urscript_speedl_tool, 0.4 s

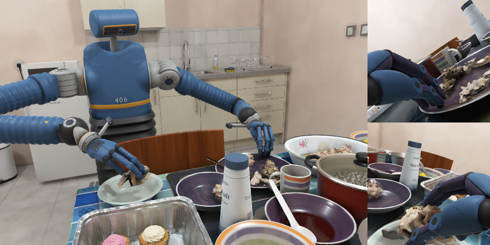R -150 333 676, 67 75 1, 43 -37 -82, 56, tips 14 1 143, 23 68 143, 6 76 142, -10 36 58. L 269 387 901, -3 72 -69, -20 67 71, 0, tips 16 -40 143, 24 -48 143, 6 -47 143, -10 -49 138. Camera 423, -1 27 96, 100 5 0

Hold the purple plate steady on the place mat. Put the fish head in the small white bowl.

speedl(in_tool([-0.006, -0.003, 0.000, 0.00, 0.00, 0.00]), a=5) # right
rq_move(165) # right
set_thumb([0.000, 0.000, 0.000]) # right
set_index([0.000, 0.000, 0.000]) # right
set_middle([0.000, 0.000, 0.000]) # right
set_ring([0.000, 0.000, 0.000]) # right
speedl(in_tool([0.000, 0.000, 0.000, 0.00, 0.00, 0.00]), a=5) # left
rq_move(255) # left
set_thumb([0.001, -0.005, -0.002]) # left
set_index([0.000, 0.000, 0.000]) # left
set_middle([0.000, 0.000, 0.000]) # left
set_ring([0.000, 0.000, 0.000]) # left
